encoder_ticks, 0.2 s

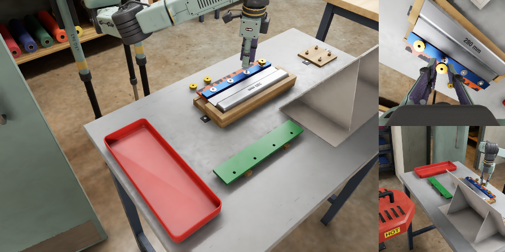R joints 4 109 -76 67 -77 109 -156, 724 312 93, 0 0 -100, 70 -72 0, 24. Torso joints 568. Base. Camera 1336 -186 603, -62 30 -73, 45 89 -1
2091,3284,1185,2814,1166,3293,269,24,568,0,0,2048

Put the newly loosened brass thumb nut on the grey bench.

2116,3297,1184,2886,1203,3279,594,15,568,0,0,2048
